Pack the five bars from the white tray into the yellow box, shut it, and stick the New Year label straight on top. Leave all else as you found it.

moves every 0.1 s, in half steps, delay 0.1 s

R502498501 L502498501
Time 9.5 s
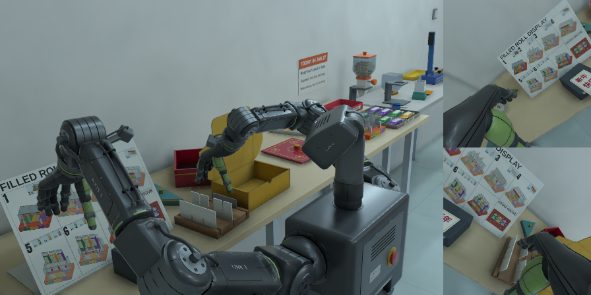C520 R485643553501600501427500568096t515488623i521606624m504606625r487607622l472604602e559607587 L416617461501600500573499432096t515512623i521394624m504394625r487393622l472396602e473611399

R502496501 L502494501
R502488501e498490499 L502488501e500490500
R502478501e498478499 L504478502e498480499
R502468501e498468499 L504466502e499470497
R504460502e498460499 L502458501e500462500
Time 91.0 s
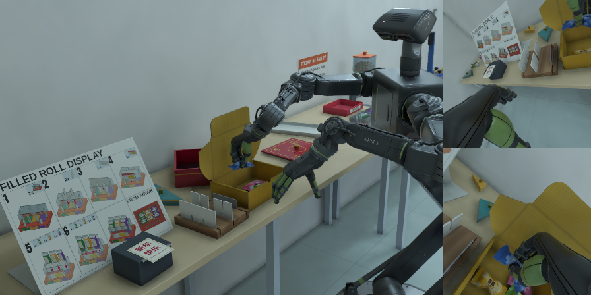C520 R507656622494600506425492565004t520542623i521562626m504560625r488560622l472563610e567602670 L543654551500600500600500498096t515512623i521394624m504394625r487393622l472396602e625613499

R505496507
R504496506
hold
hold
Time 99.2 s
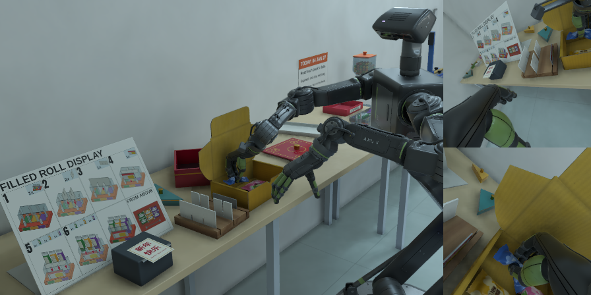C520 R502677627494600505423492564004t520542623i521562626m504560625r488560622l472563610e567620673 L543654551500600500600500498096t515512623i521394624m504394625r487393622l472396602e625613499

R499548502e511542487
R502530501
R504516502
hold
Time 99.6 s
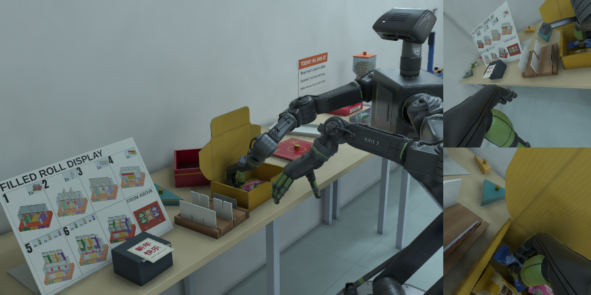C520 R502685627493600505423492564004t520542623i521562626m504560625r488560622l472563610e568625672 L543654551500600500600500498096t515512623i521394624m504394625r487393622l472396602e626613499

hold
hold
hold
hold
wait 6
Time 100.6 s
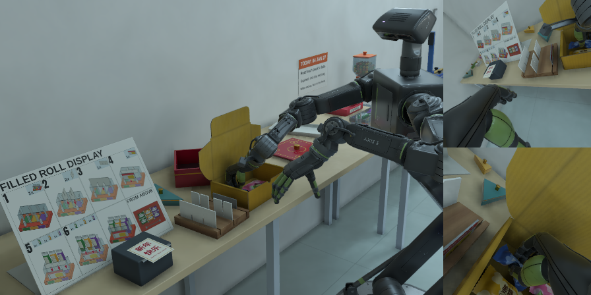C520 R502685627493600505423491564004t520542623i521562626m504560625r488560622l472563610e569626671 L543654551500600500600500498096t515512623i521394624m504394625r487393622l472396602e625613499

Rt495485501i500504499m500506500r500506500l500506499
Rt494474501i500513499m499515500r500509500l500512500
Rt494472500i500514499m499515500r500509500l500512500
Rt498488500i500508500m500509500r500508500
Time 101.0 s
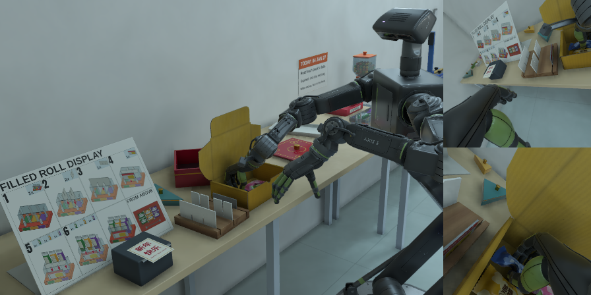C520 R502685627493600505423491564036t514521624i521572625m504572625r488568622l472573610e569626671 L543654551500600500600500498096t515512623i521394624m504394625r487393622l472396602e625613499

Rt500498500
Rt501504501i500499501
Rt501503500
Rm500499500
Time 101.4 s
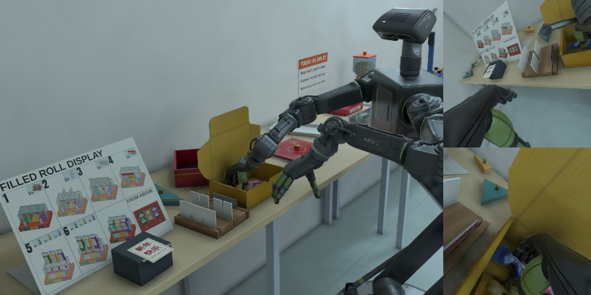C520 R502685628493600505423491564040t514519624i521574625m504574625r488573622l472575610e569626671 L543654551500600500600500498096t515512623i521394624m504394625r487393622l472396602e625613499

R502494501i500499500
R504484500
R505468498
R508442497
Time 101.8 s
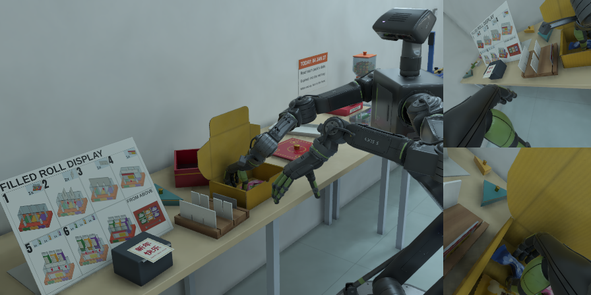C520 R502683627493600505424491564038t515520624i521573626m504573625r488573622l472575610e568625672 L543654551500600500600500498096t515512623i521394624m504394625r487393622l472396602e625613499

R512422494
R512414494
R511420496
R510442498e495466496
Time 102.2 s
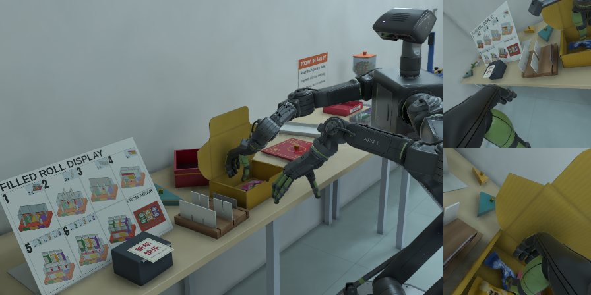C520 R504665626493600505424491564038t515520624i521573626m504573625r488573622l472575610e567617674 L543654551500600500600500498096t515512623i521394624m504394625r487393622l472396602e625613499

R507464499
hold
R502494501
hold
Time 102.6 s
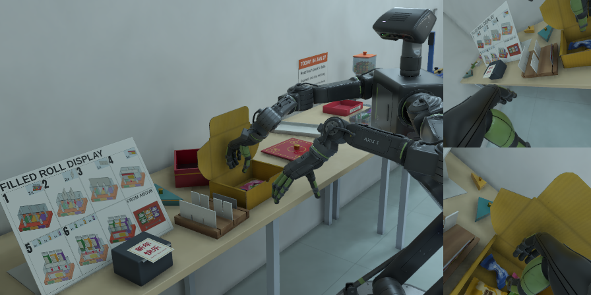C520 R504661625493600505424491564038t515520624i521573626m504573625r488573622l472575610e566614674 L543654551500600500600500498096t515512623i521394624m504394625r487393622l472396602e625613499

hold
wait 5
R514496513t500495500i500505500m500505500r500505500l500505500
R527494526
R545492549499500497500m500504500
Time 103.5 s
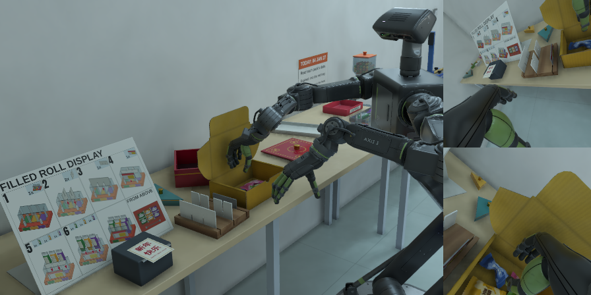C520 R506661627493600505424491564042t515518624i521575626m504576625r488575622l472578610e566614675 L543654551500600500600500498096t515512623i521394624m504394625r487393622l472396602e625613499

R563490568r500502500e497498589
R581486586497498496500e502470612
R592484595497498496500e511440616 Le500502500
R597482598497500496500e522418611
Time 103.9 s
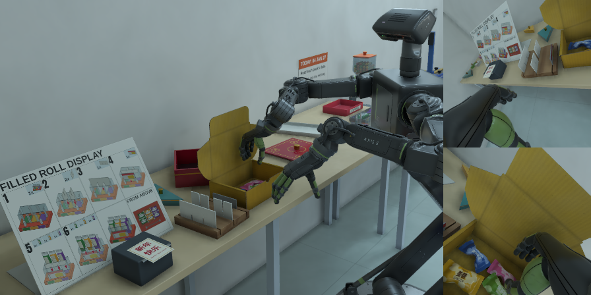C520 R523658644495600503423494563047t515516624i521578626m504578625r488578622l472580610e566608700 L543654551500600500600500498096t515512623i521394624m504394625r487393622l472396602e625613499

R599484599498500495500e533428607
R598486601497500492500e542458602
R593488602e550482604
R582488606498500495500e561492605
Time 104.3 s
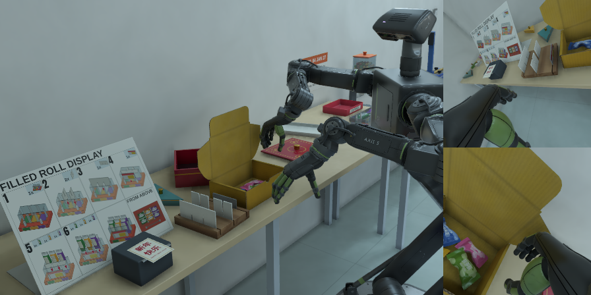C520 R543656665498600501423497563047t515516624i521578626m504578625r488578622l472580610e575598723 L543654551500600500600500498096t515512623i521394624m504394625r487393622l472396602e626613499

R568488613e576494610
R546492622499498497500
R524494629499498497500
R508496635501498498500
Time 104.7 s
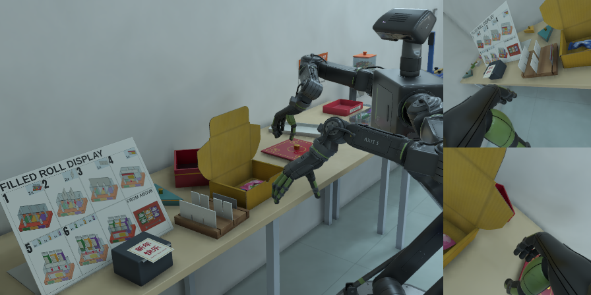C520 R553654687499600500422499562047t515516624i521578626m504578625r488578622l472580610e589598742 L543654551500600500600500498096t515512623i521394624m504394625r487393622l472396602e626613499

R501498636
R508498635500498500500
R521500628500496500500
R545506619502496501500
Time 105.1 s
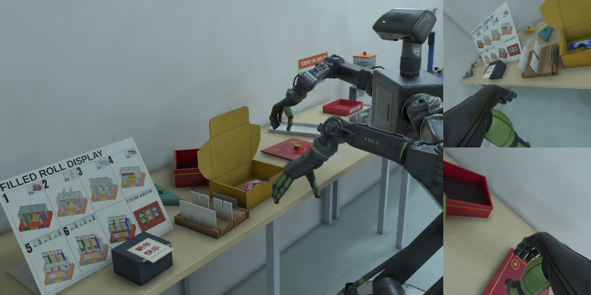C520 R554654715500600499421501561047t515516624i521578626m504578625r488578622l472580610e617603760 L543654551500600500600500498096t515512623i521394624m504394625r487393622l472396602e626613499

R564510611502496501500
R581512604502496501500
R592514600502496501500e668540483
R597516598500496500500e664542464
